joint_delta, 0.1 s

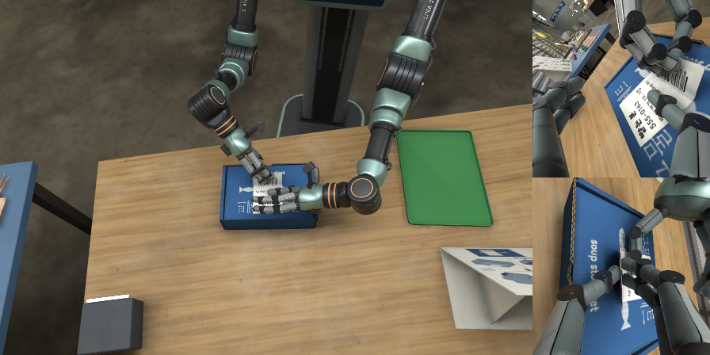R joints 22 7 99 48 -88 -12, 595 -116 105, 40 66 -63, 75 16 64, 0, tips 0 -7 145, 12 7 146, -12 6 147. L joints 54 -11 33 64 -78 -47, 661 -101 122, 5 -94 -33, -67 22 -71, 77, tips 0 41 146, 12 -53 146, -12 -53 147. Torso joints 651. Base. Camera 987 6 922, -42 -13 -90, -20 98 -5

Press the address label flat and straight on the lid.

R504500491502502497501t500507497i500495498m500494497 L502503466502518460537t500538494i500500500m500500500 T499 B500500500
